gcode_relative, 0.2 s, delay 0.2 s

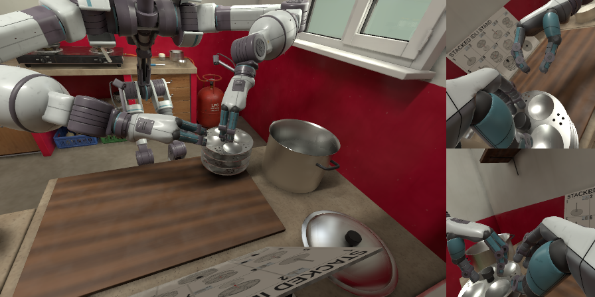R 720 -39 173, -10 84 -54, 90 31 31, 23, tips 21 36 153, 34 79 155, 9 80 155. L 701 84 152, 0 -1 -100, -77 63 -1, 48, tips 21 -24 153, 33 -93 155, 9 -93 154. Base. Camera 1163 -236 480, -68 45 -58, 50 86 8

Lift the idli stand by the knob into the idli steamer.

T2 G91 G1 X0.0 Y0.0 Z0.0 A0.0 B0.0 C0.0 S42.9
T2 M100 (thumb) 0.3 -4.1 -0.3
T2 M100 (index) 0.0 3.4 0.0
T2 M100 (middle) 0.0 3.4 0.0
